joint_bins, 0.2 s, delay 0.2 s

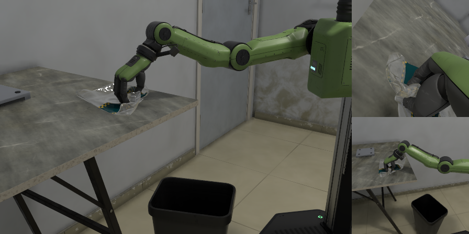R joints 79 -18 36 -77 -12, 747 61 914, 5 -5 -100, 89 45 2, 0, tips 17 43 121, 21 57 124, 4 54 124, -12 53 121. Torso joints 506. Camera 805 1205 1291, -16 -92 -35, -99 17 0

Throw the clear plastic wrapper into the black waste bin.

119 131 172 106 130 0 128 128 128 128 127 128 129 127 128 128 127 128 128
